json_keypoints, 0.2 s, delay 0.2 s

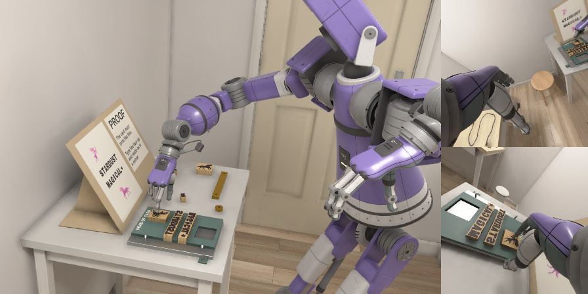R 500 -209 56, 0 -1 -100, 63 78 -1, 43, tips 15 7 125, 15 87 126, 6 44 70, -10 41 63. L 269 359 363, 0 0 -100, -98 17 0, 96, tips 15 12 123, 21 -106 124, 4 -106 125, -13 -107 122. Base. Camera 746 893 747, -32 -86 -40, -94 32 8
{"right": {"points": [500.4, -208.0, 176.2, 480.5, -233.4, 56.4, 520.2, -184.3, 56.0], "thumb": [14.5, 7.2, 124.7], "index": [14.7, 86.8, 125.7], "middle": [6.0, 43.9, 69.8], "ring": [-9.8, 40.5, 62.5]}, "left": {"points": [269.2, 359.1, 482.6, 212.2, 369.4, 362.5, 326.4, 349.2, 362.6], "thumb": [15.1, 12.0, 123.1], "index": [21.1, -105.7, 124.2], "middle": [4.0, -106.2, 125.3], "ring": [-12.5, -106.9, 121.5]}, "base": [0.0, 0.0, 0.000]}

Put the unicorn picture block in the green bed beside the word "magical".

{"right": {"points": [426.9, -302.6, 184.3, 393.6, -310.9, 64.5, 459.0, -294.6, 64.2], "thumb": [14.6, 3.9, 124.6], "index": [14.8, 89.8, 125.6], "middle": [6.0, 43.8, 73.3], "ring": [-9.8, 40.7, 65.5]}, "left": {"points": [268.6, 358.6, 482.9, 211.7, 369.0, 362.9, 325.9, 348.8, 363.0], "index": [21.1, -105.6, 124.2]}}
